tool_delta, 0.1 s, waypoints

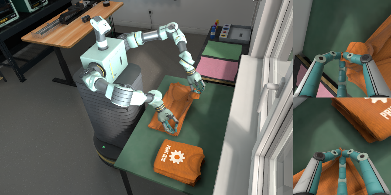R 73 1057 822, 43 78 -45, -89 45 -8, 1, tips 0 -11 145, 6 4 144, -6 5 144. L 274 1002 1104, 38 91 -18, -78 21 -59, 4, tips 0 11 144, 8 -5 144, -8 -5 144. Base. Camera 1094, -6 68 73, 100 9 0

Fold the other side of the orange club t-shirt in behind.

R501498500499500500499t500506497i495496497m505495497 L511494522500500500496t500487492i482510487m517510487 B500500500
